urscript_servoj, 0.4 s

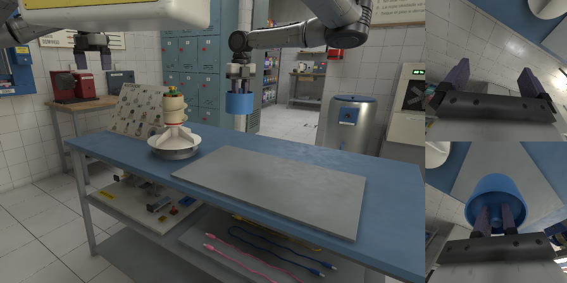R joints 65 39 -86 111 68 -86 39, 450 -148 285, 0 0 -100, 54 -84 0, 23. L joints 1 64 -4 144 72 -109 52, 289 344 375, 0 0 -100, 0 -100 0, 94. Torso joints 508. Base. Camera -438 -314 404, 90 27 -33, 29 -96 1
servoj([1.1431, 0.6873, -1.4955, 1.9443, 1.1928, -1.5047, 0.6852]) # right
rq_move(193) # right
servoj([0.0157, 1.1189, -0.0697, 2.5095, 1.2542, -1.9023, 0.9054]) # left
rq_move(0) # left
set_torso([0.508])
set_base([0.000, 0.000, 0.0000])

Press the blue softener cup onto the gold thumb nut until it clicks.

servoj([1.1861, 0.4491, -1.4196, 1.8490, 1.2346, -1.6416, 1.0827]) # right
rq_move(214) # right
servoj([0.0146, 1.1195, -0.0678, 2.5097, 1.2550, -1.9015, 0.9050]) # left
